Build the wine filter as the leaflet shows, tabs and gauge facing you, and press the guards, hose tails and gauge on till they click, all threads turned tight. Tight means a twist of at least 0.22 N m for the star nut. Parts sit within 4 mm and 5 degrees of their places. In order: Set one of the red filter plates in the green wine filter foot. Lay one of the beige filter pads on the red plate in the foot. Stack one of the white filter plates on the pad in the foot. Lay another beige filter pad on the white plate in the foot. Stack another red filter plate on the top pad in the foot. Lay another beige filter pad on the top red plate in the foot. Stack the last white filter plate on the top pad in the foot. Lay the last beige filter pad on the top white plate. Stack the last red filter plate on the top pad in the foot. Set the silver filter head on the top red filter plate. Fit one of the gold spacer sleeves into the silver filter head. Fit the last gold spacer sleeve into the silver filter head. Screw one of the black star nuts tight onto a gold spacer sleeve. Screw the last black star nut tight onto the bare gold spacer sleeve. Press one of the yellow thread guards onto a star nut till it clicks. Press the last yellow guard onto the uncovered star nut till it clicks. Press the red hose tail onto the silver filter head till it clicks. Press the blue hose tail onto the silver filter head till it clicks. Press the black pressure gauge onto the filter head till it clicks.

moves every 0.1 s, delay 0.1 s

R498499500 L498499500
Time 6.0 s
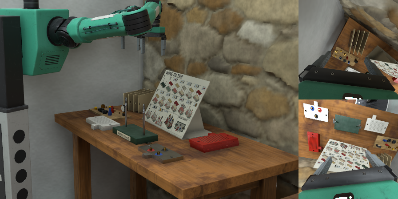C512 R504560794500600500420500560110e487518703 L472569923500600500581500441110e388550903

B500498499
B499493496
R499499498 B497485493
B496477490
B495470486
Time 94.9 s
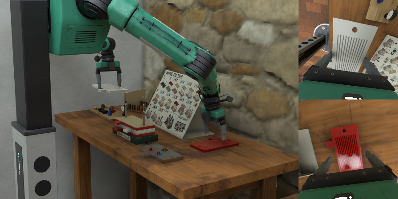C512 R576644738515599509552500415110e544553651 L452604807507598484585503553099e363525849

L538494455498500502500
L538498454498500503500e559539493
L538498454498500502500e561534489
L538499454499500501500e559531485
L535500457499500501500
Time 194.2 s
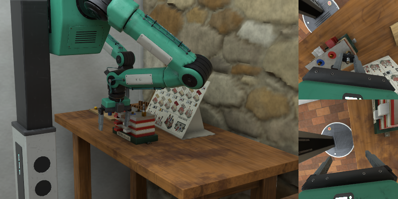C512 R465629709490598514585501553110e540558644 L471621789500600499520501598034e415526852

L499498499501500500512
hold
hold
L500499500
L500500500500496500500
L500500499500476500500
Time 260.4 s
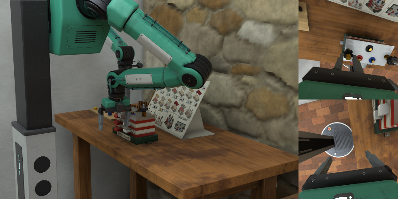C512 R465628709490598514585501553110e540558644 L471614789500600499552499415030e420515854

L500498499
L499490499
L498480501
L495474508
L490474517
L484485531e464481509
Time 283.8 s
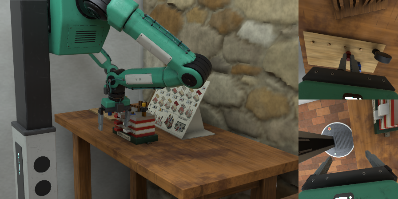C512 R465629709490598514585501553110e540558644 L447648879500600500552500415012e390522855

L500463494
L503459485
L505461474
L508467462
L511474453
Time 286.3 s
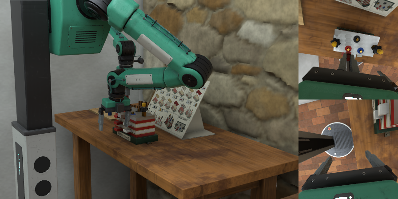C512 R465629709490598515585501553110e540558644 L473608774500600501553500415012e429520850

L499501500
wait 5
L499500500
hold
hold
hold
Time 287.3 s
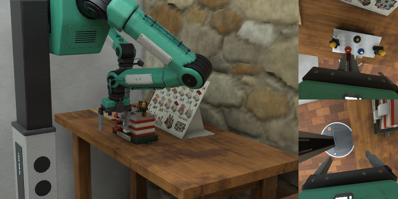C512 R465629709490598514585501553110e540558644 L473610774501600500553500415012e429522849

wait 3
L497503498502500497500
L495507497505500493500
L493511496507500490500
L493513496507500490500
L497512498504500493500
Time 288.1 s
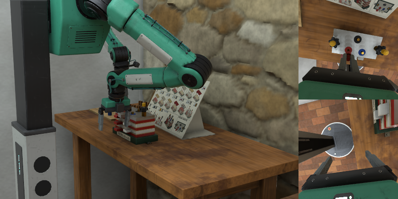C512 R465629709490598514585501553110e540558644 L471614773511599508553501415012e429525848

L501510501502500497500
L503507502
L503506502499500501500
L503504501497500504500
L502502501495500508500e505491501
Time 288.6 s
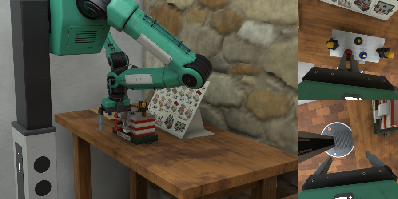C512 R465629709490598514585501553110e540558644 L472619774514599509553500415012e428530847

L501501500494500509500
L501500500494500508500
L500500500497500505500
L499499500499500502500
L499499499
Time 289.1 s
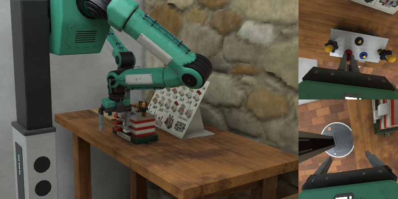C512 R465629709490598514585501553110e540558644 L472619774501600501553500415012e430527847

hold
hold
L499502500
L499505500
L499507499
L499508499
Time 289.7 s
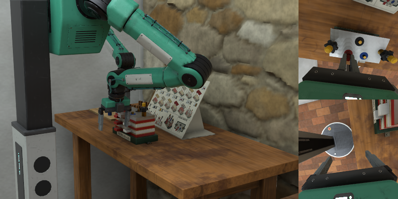C512 R465629709490598514585501553110e540558644 L472620774501600501553500415012e430527847

L499510499
L499512499
L499512499
hold
hold
hold
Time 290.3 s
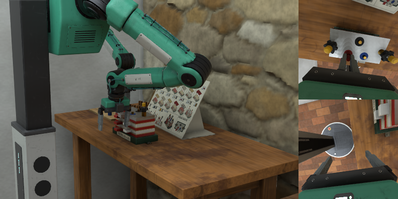C512 R465629709490598515585500553110e540557644 L473621774502600501553500415012e430528847

L499507499
L499504499
L499500499e502498500
L499498499e502496501
L499497499
hold
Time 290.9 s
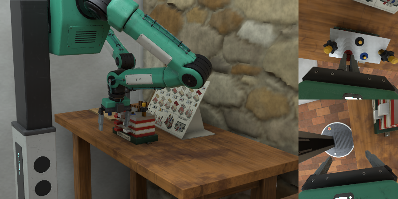C512 R465629709490598514585501553110e540558644 L473621774501600501553500415012e430527847

hold
hold
L499499499
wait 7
L499499499500500500518
hold
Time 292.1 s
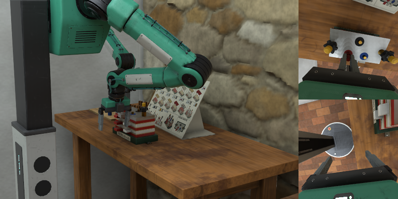C512 R465629709490598514585501553110e540558644 L473621774501600501553500415012e430527847

hold
hold
L499498500
L499490500
L499479500
L498467503
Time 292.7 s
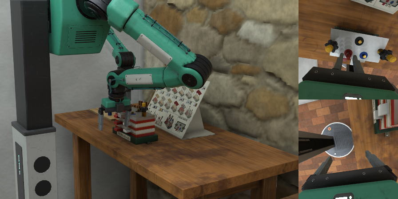C512 R465629709490598514585501553110e540558644 L472619774501600501553500415030e430526847

L496460510e489473511
L492467522e477471515
L488478535e463476516
L484490545e452480516
L483499550e450484512
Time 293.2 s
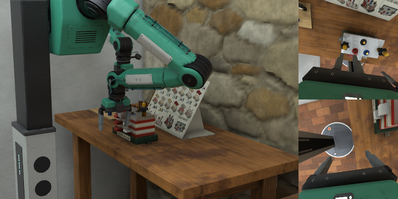C512 R465629709490598515585501553110e540558644 L469603786501600501553500415030e419514854

L483508551e452489508
L484514549e457492505
L485519548500500501500e465496502
L485522547e471499500
L485523547500500500500e474500499
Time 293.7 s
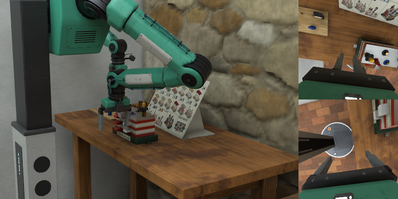C512 R465629709490598514585501553110e540558644 L460610813501600501553500415030e395508858

L485522547e478498499
L484522547
L485522547
L485522547
L485522547
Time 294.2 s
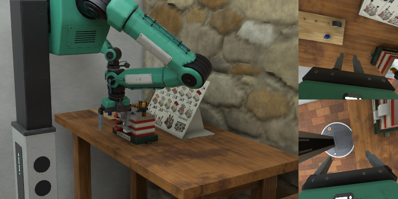C512 R465629709490598514585501553110e540558644 L452623839501600500553500415030e382508857

L485522546
L486521545e503504500
L487520538
L491518529
L494516516
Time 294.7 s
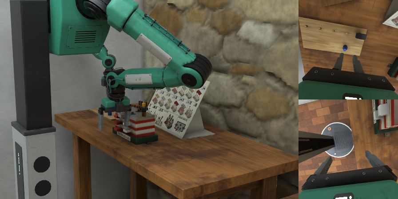C512 R465629709490598514585501553110e540558644 L445635863500600500553500415030e381511857

L498512506
L499508501
L499505499
hold
hold
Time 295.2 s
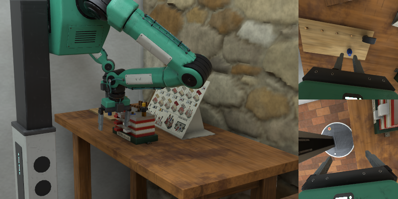C512 R465629709490598514585501553110e540558644 L444641866501600500553500415030e383514857

hold
hold
hold
L501498498
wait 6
L500501498
L500505497500500501500
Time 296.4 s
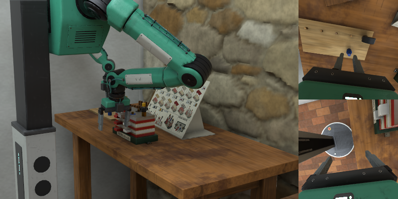C512 R465629709490598514585501553110e540558644 L444640866501600500553500415030e383514857

L500510496
L500514496
L500514497
L500511498
L499507499500500500500
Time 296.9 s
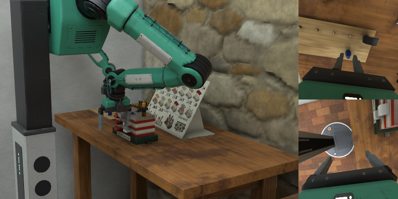C512 R465629709490598514585501553110e540558644 L445647865500600500553500415030e387518856

L500504499
hold
hold
L499499499500500500470
hold
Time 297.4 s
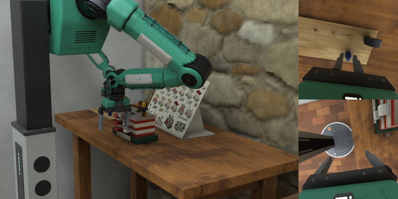C512 R465629709490598514585501553110e540558644 L445649865500600500553500415030e388520856

hold
hold
hold
hold
L500492498
L501484497e497490502
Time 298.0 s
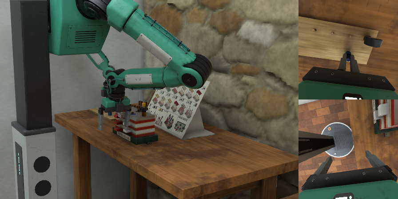C512 R465629709490598514585501553110e540558644 L444649865499600500553500415012e388520856

L503474490e494483503
L505467481e489483502
L510465468e489486501
L513466458e495489501
L516467452e503489502
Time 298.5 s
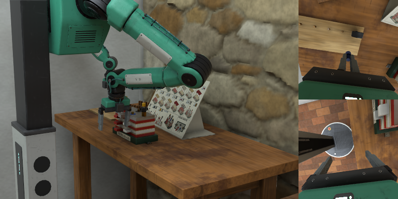C512 R465628709490598514585501553110e540557644 L447636857500600500553500415012e383512857

L517468451e506491502
L517469450
L516469450
L516468450
L517468450e523495502
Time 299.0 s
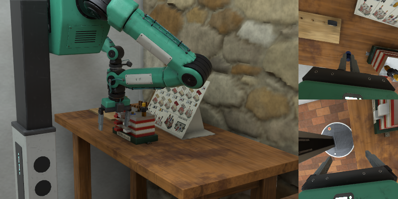C512 R465629709490598514585501553110e540558644 L457617829500600500553500415012e386508858

L517469450
L517469449
L517471449
L517473449e542499497
L517481447e550501494
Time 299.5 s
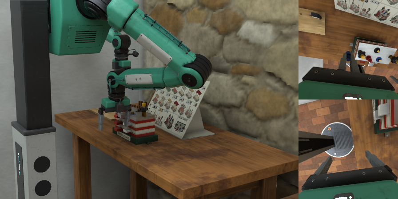C512 R465629709490598514585501553110e540558644 L466601803500600500553500415012e400507858

L518490445e555507490
L519500443e560513484
L519508444
L517516448
L514521454
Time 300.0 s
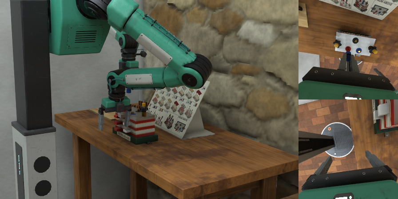C512 R465629709490598514585501553110e540558644 L477600774499600500553501415012e430512851

L510522467
L506519481
L502512492e509506493
L499506498e503501498
hold
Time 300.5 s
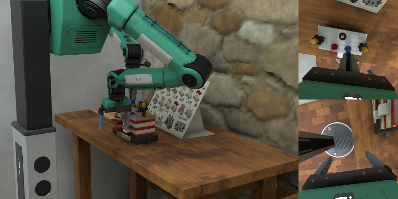C512 R465629709490598515585501553110e540558644 L481609761500600500553500415012e445523841

L499500500
hold
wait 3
L498500500
hold
hold
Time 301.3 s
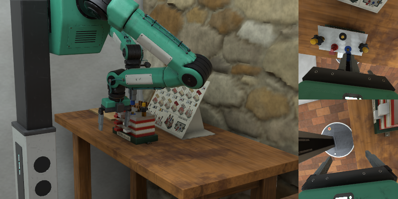C512 R465629709490598515585501553110e540558644 L481610761500600500553500415012e445523841

L499499500
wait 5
L497503498502500497500
L495508497504500493500
L493512497506500490500
L493513497507500490500
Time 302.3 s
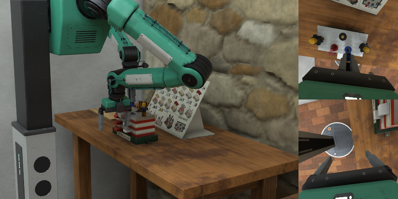C512 R465629709490598515585501553110e540558644 L480612761506600504553500415012e445525840

L497512498505500493500
L500510501502500497500
L503508502
L503506502499500500500
L502504501497500504500
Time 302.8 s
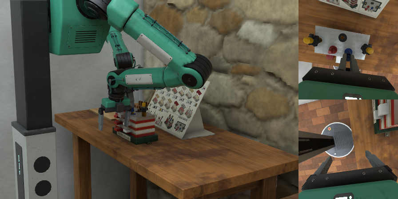C512 R465629709490598515585501553110e540558644 L479618761515599509553500415012e445531838

L501502501495500508500e502492502
L501501501494500510500
L501500500494500508500
L500500500496500505500
hold
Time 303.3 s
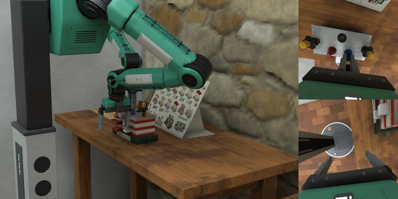C512 R465629709490598515585501553110e540558644 L480619761501600500553499415012e445528839

L499499499
hold
hold
hold
L499502500
L499505500
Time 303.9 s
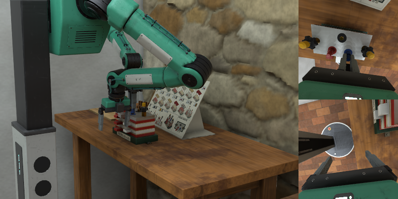C512 R465629709490598515585501553110e540558644 L480619761500600500553499415012e445528839

L499507500
L499507500
L499510500
L499512500
hold
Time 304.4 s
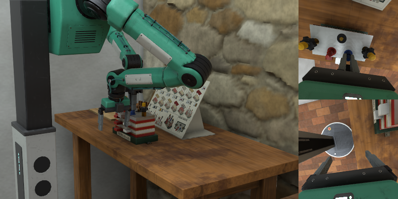C512 R465629709490598515585500553110e540558644 L481621761501600500553499415012e444529839

hold
L498508500
L498505500
L498501500
L498498499
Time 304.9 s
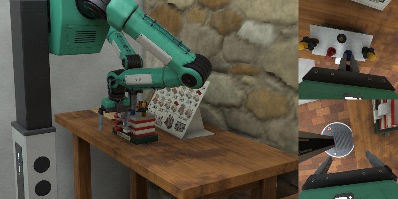C512 R465629709490598515585501553110e540558644 L481621761501600500553499415012e444529839

hold
hold
L498499499
hold
hold
hold
L499499500500500500500
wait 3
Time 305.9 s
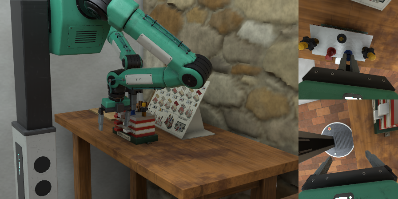C512 R465629709490598515585501553110e540558644 L481621761501600500553499415012e444529839

L499499500500500500518
hold
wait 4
L499497499
L499490499
L498480501
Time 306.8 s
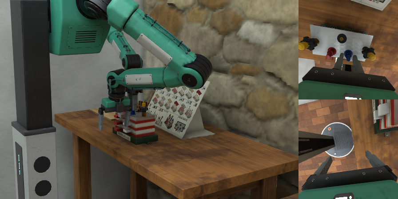C512 R465629709490598514585501553110e540558644 L480621762501600500553499415030e444529839

L497469507
L496463516501500500523e490473514
L494468530500499500500e478470519
L492477542
L490487551500499501500
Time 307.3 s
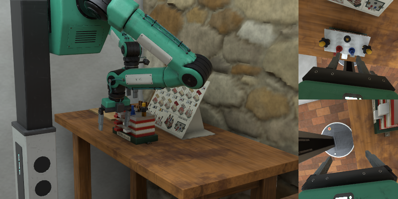C512 R465629709490598515585501553110e540558644 L479606769501600500553500415053e438518846

L490494555500498501500
L490498556500498500500e454483516
L490500556
L490505554501499500500
L491510553501498500500
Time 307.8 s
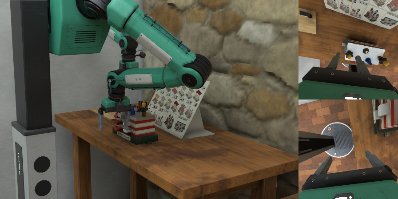C512 R465629709490598514585501553110e540558644 L474603798500600500555499417053e413508856

L491517552e472498503
L491521551500498500500e477499502
L491523550e482501501
L491523550
L492523550501499500500
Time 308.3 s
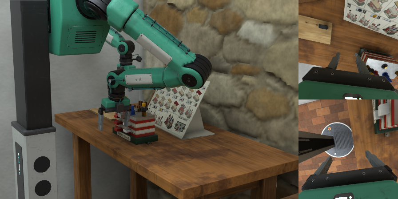C512 R465629709490598514585501553110e540558644 L470612827500600499558499418053e397508858

L491524550501498500500
L491524549500498500500
L491523548500498500500e502507499
L493521541
L495520531501499500500
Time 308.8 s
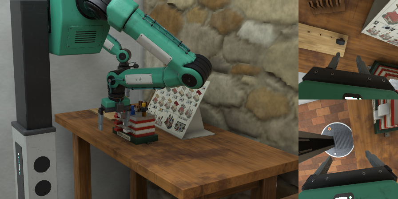C512 R465628709490598514585501553110e540558644 L465626854500600499560499420053e393511858

L497518518
L499515507
L500513501
L499511499
L500508498
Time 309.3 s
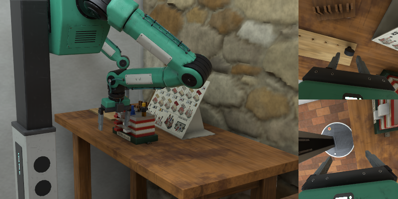C512 R465629709490598514585501553110e540558644 L464636864500600500561500420053e396516857

L500505498
hold
hold
hold
L499499499
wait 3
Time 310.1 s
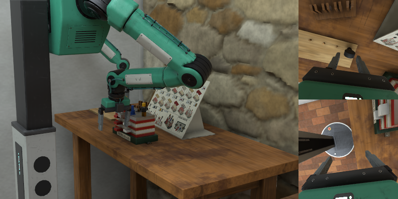C512 R465629709490598514585501553110e540558644 L464639864500600500561500420053e397518856

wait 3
L500498498
hold
L500498498
hold
hold
L500499499
L501501498500502500500
L501505498500504500500
L501510498501505500500
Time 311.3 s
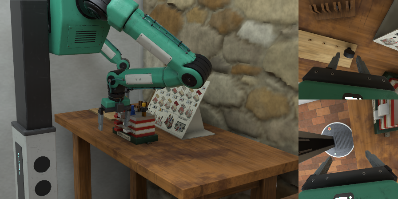C512 R465629709490598514585501553110e540558644 L464639863500600500560500420053e398518856

L502514497501505500500e511507497
L501514497500504499500e513508498
L500511498e509507498
L500507499e505507498
L500503499
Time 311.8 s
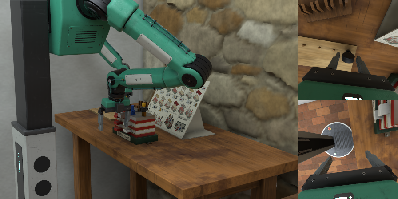C512 R465629709490598514585501553110e540558644 L465646863500600500554500416053e402522855

hold
hold
L500499499500500500460
L500499499500500500460
L499499498500500500460
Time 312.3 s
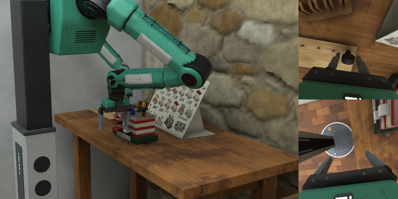C512 R465629709490598514585501553110e540558644 L465647863501600500554500416050e402523855

L499499498501500500490
L499499499501500500490
L500499499500500500490
hold
hold
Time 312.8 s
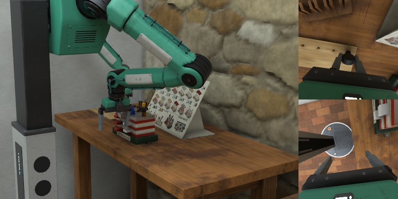C512 R465629709490598514585501553110e540558644 L465647863501600500554500416038e402523855

hold
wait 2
L499492499
L500484498
L501473494
L503465487
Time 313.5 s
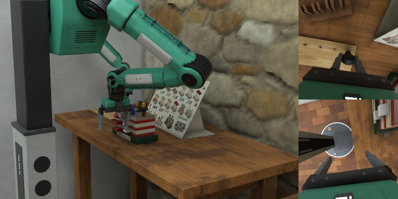C512 R465629709490598514585501553110e540558644 L465643862501600500554500416038e401521856

L505462474
L509464463e499484503
L511466455e506486502
L512467452e506487502
L512468451
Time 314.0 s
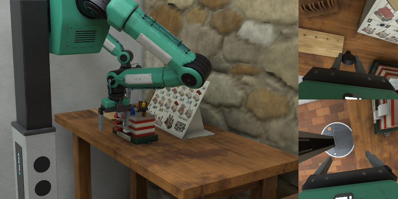C512 R465629709490598514585501553110e540558644 L469624845501600501554500416038e397511858

L512467450
L512467450
L512468450e521492499
L513467451e525492498
L513468450e529492497
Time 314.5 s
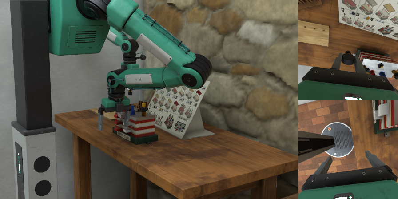C512 R465628709490598514585501553110e540558644 L476607819501600501554500416038e402507858

L512472449
L512477448
L513487447
L513496445e549507485
L512506448499501500500e548511482
